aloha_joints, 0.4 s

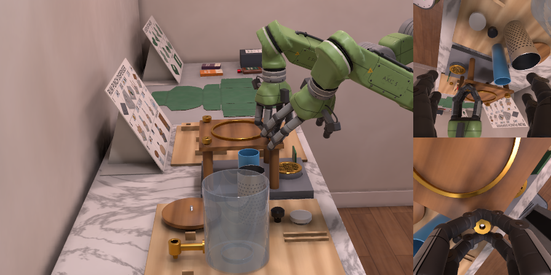R joints -32 46 16 52 63 -152 -126, 575 108 173, 0 -1 -100, -76 -66 1, 0, tips 19 -4 146, 18 3 145, -18 5 146, -18 -2 145. L joints 29 -21 96 43 93 -142 -103, 513 274 242, 33 -47 -82, 82 57 0, 126, tips 18 74 146, 18 -74 147, -18 -74 147, -18 74 146. Torso joints 813. Base. Camera 483 1518 697, 18 -92 -35, -98 -17 -4
[0.506, -0.360, 1.675, 0.759, 1.624, -2.484, -1.793, 1.00, 0.018, 0.074, 0.146, 0.018, -0.074, 0.147, -0.018, -0.074, 0.147, -0.018, 0.074, 0.146, -0.556, 0.797, 0.285, 0.910, 1.098, -2.647, -2.199, 0.00, 0.019, -0.004, 0.146, 0.018, 0.003, 0.145, -0.018, 0.005, 0.146, -0.018, -0.002, 0.145, 0.813, 0.000, 0.000, 0.000]

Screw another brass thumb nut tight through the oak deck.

[0.507, -0.361, 1.675, 0.759, 1.624, -2.484, -1.793, 1.00, 0.018, 0.073, 0.147, 0.018, -0.074, 0.147, -0.018, -0.074, 0.147, -0.018, 0.074, 0.146, -0.553, 0.730, 0.478, 0.742, 1.022, -2.546, -1.339, 0.00, 0.018, 0.020, 0.131, 0.018, -0.031, 0.122, -0.018, -0.031, 0.121, -0.018, 0.030, 0.123, 0.813, 0.000, 0.000, 0.000]
